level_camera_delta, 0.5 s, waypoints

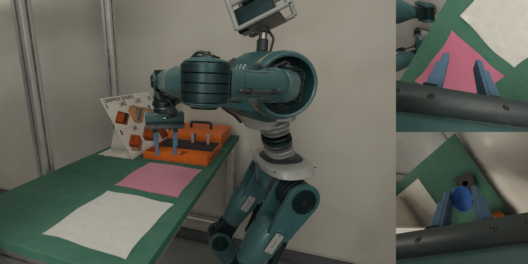R -186 256 1577, -35 90 26, 67 4 74, 32. L -96 239 728, 1 100 0, -99 1 -12, 42. Base. Camera 389, 0 24 97, 100 0 0

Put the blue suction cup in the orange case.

R519476426498462492498 L500500500 B500500500
